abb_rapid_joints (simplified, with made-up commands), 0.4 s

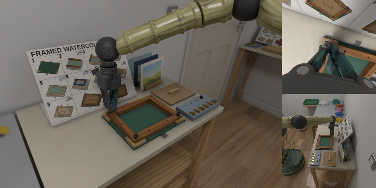R joints 104 20 60 83 107 68 -121, 837 -12 871, 0 0 -100, -4 -100 0, 9. Torso joints 626. Camera 289 323 1316, 63 -58 -52, -65 -76 5
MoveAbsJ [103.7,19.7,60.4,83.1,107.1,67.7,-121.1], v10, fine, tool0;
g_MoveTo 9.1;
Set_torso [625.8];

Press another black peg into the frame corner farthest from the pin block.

MoveAbsJ [103.6,19.6,60.4,83.2,106.9,67.4,-120.9], v10, fine, tool0;
g_MoveTo 0.2;
